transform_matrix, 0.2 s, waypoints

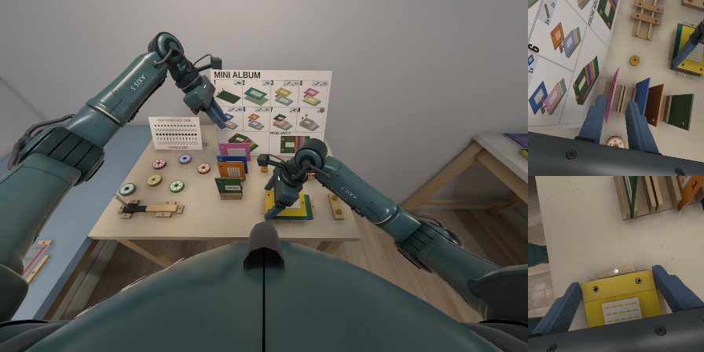R 394 -15 837, 1 43 -90, 100 -1 0, 90. L 592 129 983, 0 -47 -88, -100 0 0, 26. Base. Head 0 50. Camera 106 0 1294, 64 0 -76, 0 -100 0
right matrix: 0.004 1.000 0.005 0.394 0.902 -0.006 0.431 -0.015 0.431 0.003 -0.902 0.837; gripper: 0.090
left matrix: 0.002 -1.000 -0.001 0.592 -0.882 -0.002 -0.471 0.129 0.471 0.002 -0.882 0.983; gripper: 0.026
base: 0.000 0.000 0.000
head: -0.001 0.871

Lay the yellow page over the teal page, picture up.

right matrix: 0.004 1.000 0.005 0.394 0.903 -0.006 0.431 -0.015 0.431 0.003 -0.903 0.832; gripper: 0.084
left matrix: 0.002 -1.000 -0.001 0.592 -0.882 -0.001 -0.471 0.129 0.471 0.002 -0.882 0.983
head: 0.002 0.870
